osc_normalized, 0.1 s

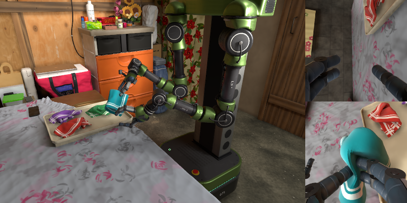R 443 -264 707, 71 20 -68, -3 -95 -32, 3, tips 0 -12 144, 12 7 147, -12 9 145. L 539 -62 660, 85 -49 -21, -18 11 -98, 49, tips 0 34 146, 12 -33 147, -12 -33 146. Base. Camera 900 842 1192, -48 -77 -41, -85 53 0

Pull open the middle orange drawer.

[0.000, 0.000, 0.000, 0.000, 0.000, 0.000, 1.00, 0.000, 0.000, 0.000, 0.000, 0.000, 0.000, 0.000, 0.000, 0.000, 0.000, 0.000, 0.000, 0.000, 0.000, 0.000, 0.22, 0.000, 0.000, 0.000, 0.000, 0.000, 0.000, 0.000, 0.000, 0.000, 0.000, 0.000, 0.000]
